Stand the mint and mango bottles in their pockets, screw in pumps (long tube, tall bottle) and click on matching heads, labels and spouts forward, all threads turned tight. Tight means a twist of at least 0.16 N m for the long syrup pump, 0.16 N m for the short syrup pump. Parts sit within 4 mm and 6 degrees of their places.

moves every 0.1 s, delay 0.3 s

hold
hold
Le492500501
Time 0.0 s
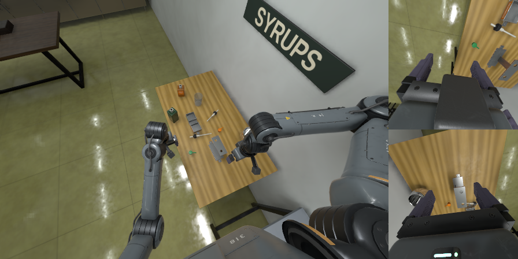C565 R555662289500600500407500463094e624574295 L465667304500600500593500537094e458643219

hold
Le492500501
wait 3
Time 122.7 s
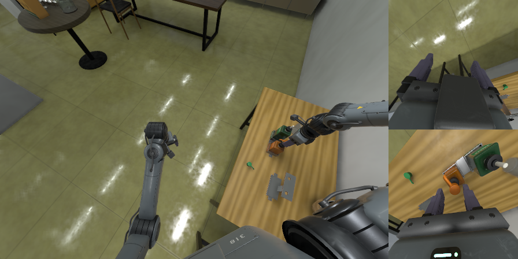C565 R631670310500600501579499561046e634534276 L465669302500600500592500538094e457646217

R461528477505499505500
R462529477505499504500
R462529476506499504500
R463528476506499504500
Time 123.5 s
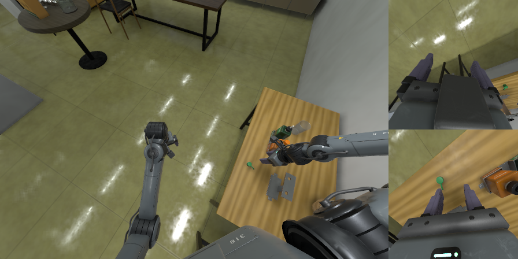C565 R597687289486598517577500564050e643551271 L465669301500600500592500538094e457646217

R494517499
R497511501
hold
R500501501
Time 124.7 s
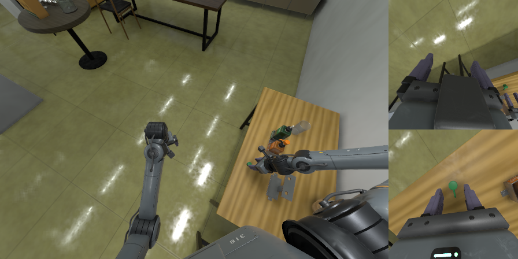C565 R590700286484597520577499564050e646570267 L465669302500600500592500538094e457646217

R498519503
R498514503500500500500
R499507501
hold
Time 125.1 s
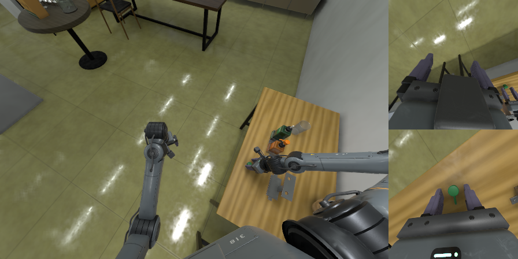C565 R588709287483597519577501564050e647581264 L465669302500600500592500538094e457646217

R501500500
hold
hold
R500500500500500500493
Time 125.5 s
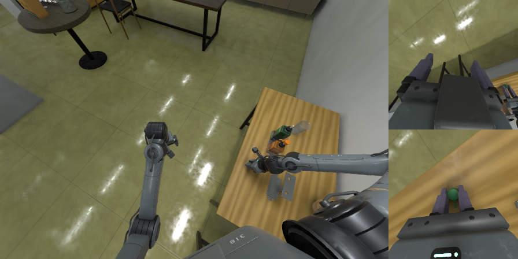C565 R588711287483597520577500564025e647583263 L465669302500600500592500538094e457646217

R500500500500500500504
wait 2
R501486501500501500500
R502472502500503500500
R507468507500509500500
R511472510500515500500
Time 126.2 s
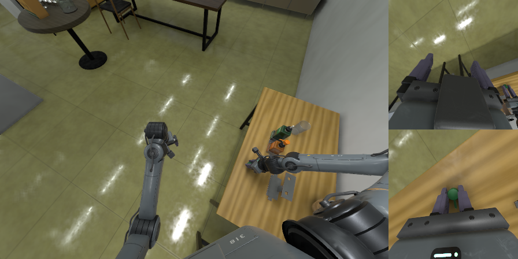C565 R588710287483597520577501564025e646583263 L465669301500600500592500538094e457646217

R513477512500518500500
R514483512500519500500
R514485512500519500500
R515485512500519500500
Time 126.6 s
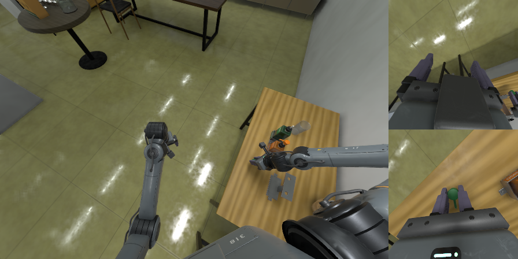C565 R592696291487597523588500547025e646567268 L465669302500600500592500538094e457646217

R514485512500519500500
R514486512500519500500
R514485512500519500500
R514485512500519500500
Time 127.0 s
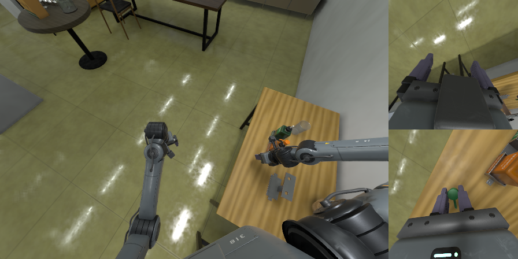C565 R598690296493597525597500523025e645560269 L465669302500600500592500538094e457646217

R515485511500519500500
R515485511500519500500
R515485511500519499500
R514486511500519499500
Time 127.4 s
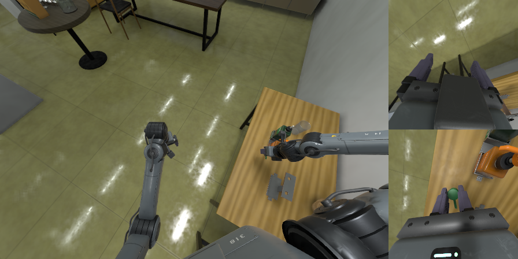C565 R604684301501597526600501494025e643553270 L465669302500600500592500538094e457646217

R514486511500519500500e496488501
R514485511500519500500
R514485512500519500500
R514485511500519500500
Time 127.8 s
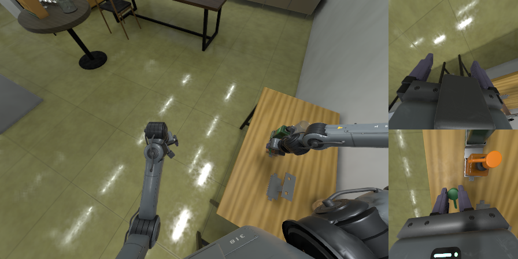C565 R611677306510596525593500462025e642546270 L465669302500600500592500538094e457646217

R514485510499518500500
R514485511500518500500
R514485511500519500500
R514485510500519500500
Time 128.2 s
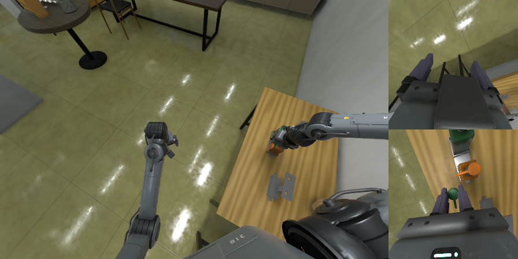C565 R617671311515597521580500440025e641542269 L465669302500600500592500538094e457646217

R514485511500519500500
R514485511500519500500
R514485510500519500500
R514486510500519499500
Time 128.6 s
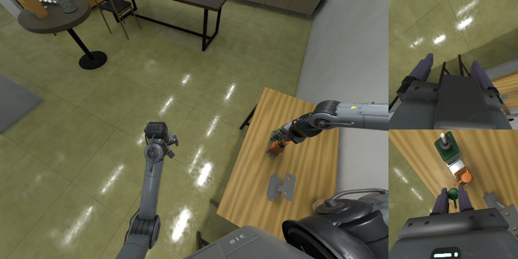C565 R623664315520597516560501420025e640539268 L465669302500600500592500538094e457646217

R513486510500519499500
R512485510500519500500
R513485511500518500500e498498502
R514485510499518500500
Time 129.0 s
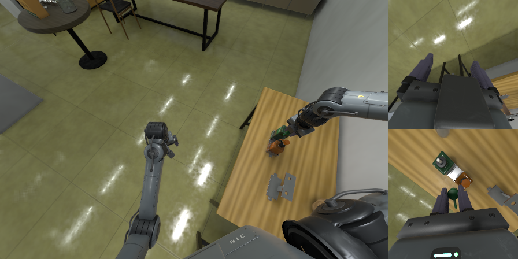C565 R630657320525596509531501405025e640539268 L465669302500600500592500538094e457646217

R514485510499519500500
R513485510500519500500
R513485510500519500500
R513486510500519500500
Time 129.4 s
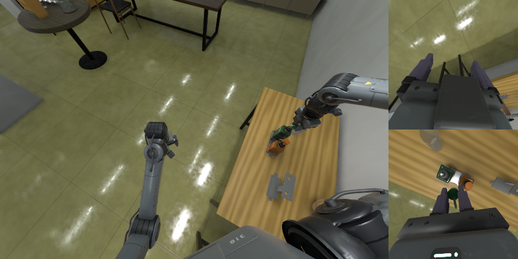C565 R636650325526597501503500400025e640539270 L465669302500600500592500538094e457646217

R513491510500519500500e495502510
R512499510500518500500e490498515
R511517509500516499500e491508518
R509533507500513499500e495522519
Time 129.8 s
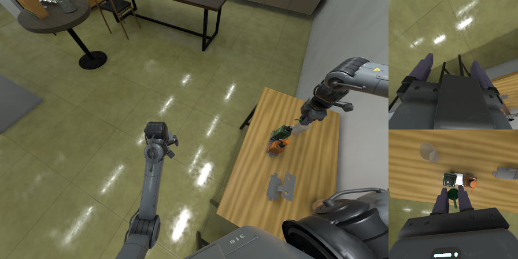C565 R641644329525597493473500404025e638540272 L465669302500600500592500538094e457645217

R505538504500508500500e497523515
R502533502e497517511
R500522501e498509506
R500513500
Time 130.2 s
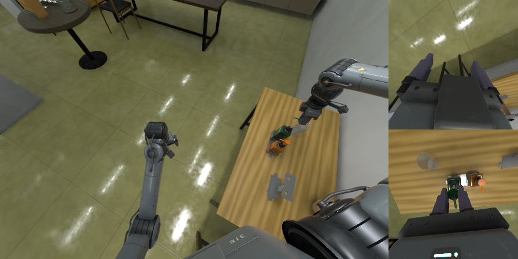C565 R645653332524596488456500410025e636544279 L465669301500600500592500538094e456646217

R500506500
hold
R500500500
hold
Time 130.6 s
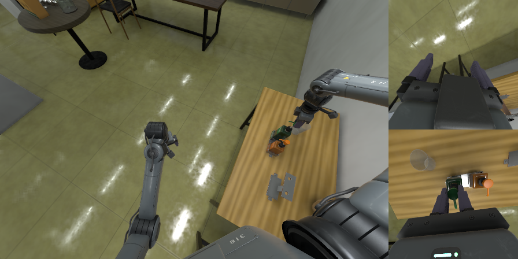C565 R645663333523597488455500411025e634550283 L465669302500600500592500538094e457646217

hold
R500503500500501500500
R500506500
R500508500
R500509501
R500509501
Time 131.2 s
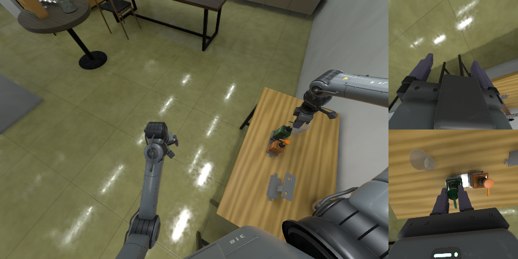C565 R645664333523597488454500411025e634551283 L465669302500600500592500538094e457646217

R500510500
R500511499501500501500
R500513499
R500514498
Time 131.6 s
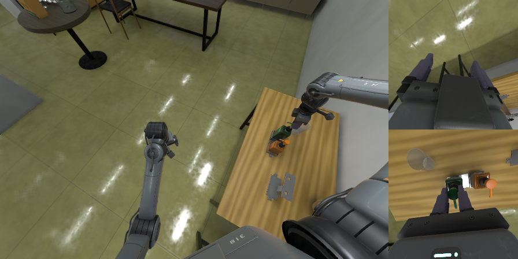C565 R645666333524596488454500411025e633551285 L465669302500600500592500538094e456645217

R500515497
R500513497
hold
hold
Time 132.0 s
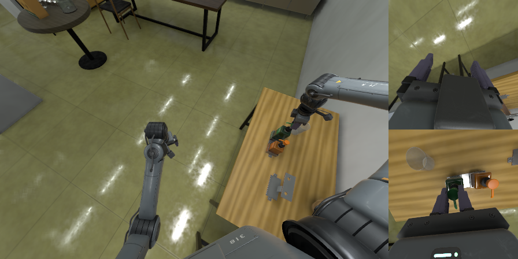C565 R645668333523597488454500411025e633553285 L465669302500600500592500538094e456646217

R500505498
R499501498
R499499499
R499497499
R499496500
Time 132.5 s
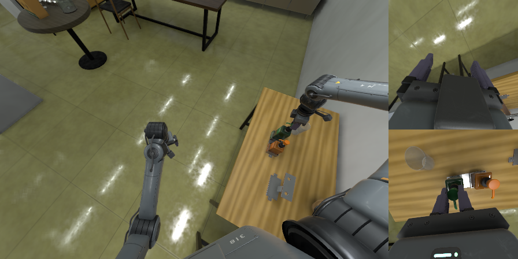C565 R645668333523597488454500411025e633553285 L465669302500600500592500538094e456646217

hold
hold
hold
R500500501
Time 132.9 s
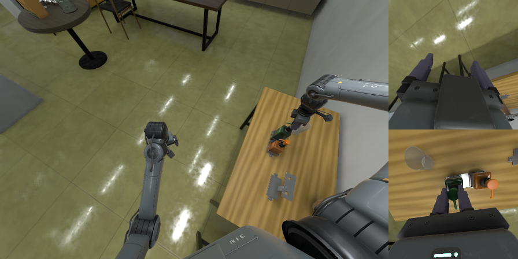C565 R645668332523597489454501411025e634552284 L465669301500600500592500538094e457646217

R500501501500500500521
hold
hold
hold
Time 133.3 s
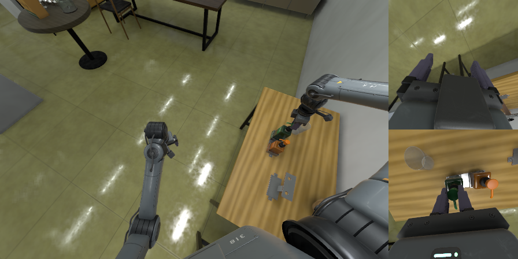C565 R645668333523597489454500411025e634552285 L465669301500600500592500538094e457646217

hold
hold
R501501499
hold
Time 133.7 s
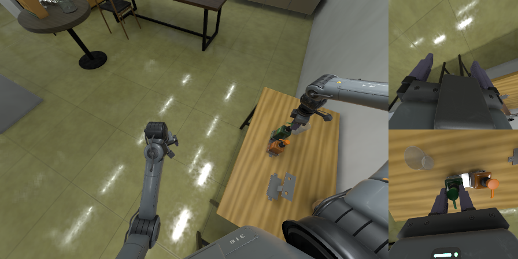C565 R645668333523597489454500411037e634552285 L465669302500600500592500538094e457646217

hold
hold
R497488501
R495475502
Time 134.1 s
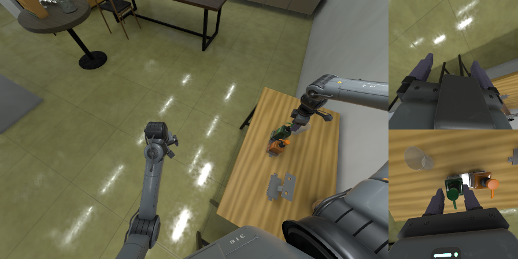C565 R645668333523597489454500411046e634552284 L465669302500600500592500538094e457646217

R494465504
R493459504
R492458503
R493463503e494476496
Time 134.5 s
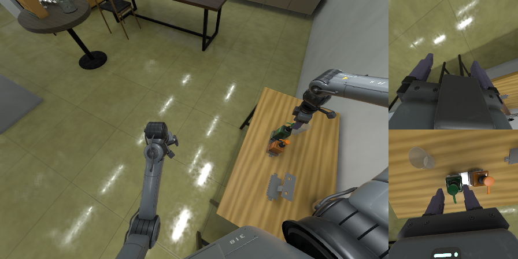C565 R644661333523597489454500411046e634550283 L465669302500600500592500538094e457646217

R495471502e490474499
R497479502
R498488501
hold
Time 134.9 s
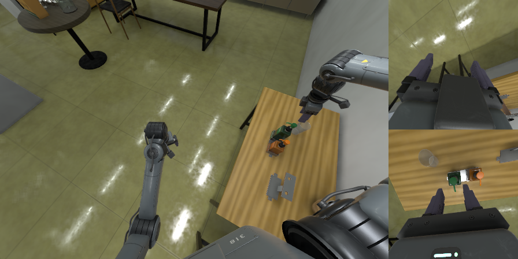C565 R641644335523597489454501411046e634541279 L465669302500600500592500538094e457646217

hold
hold
hold
hold
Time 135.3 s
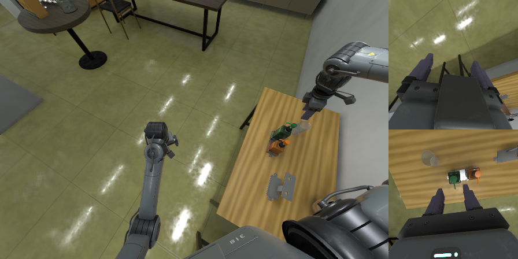C565 R640639335523597489454500411046e632536279 L465669302500600500592500538094e457646217

hold
hold
hold
hold
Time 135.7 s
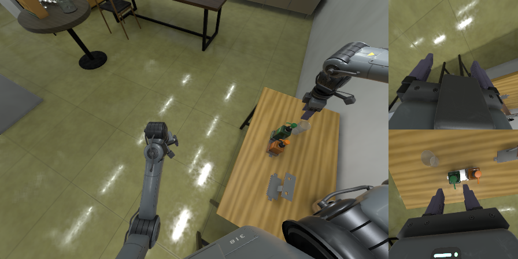C565 R640639335523597489454500411046e632536279 L465669302500600500592500538094e457646217

hold
hold
hold
hold
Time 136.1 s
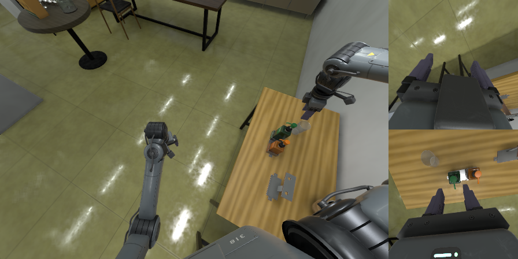C565 R640639335523597489454500411046e632536279 L465669302500600500592500538094e457646217

done
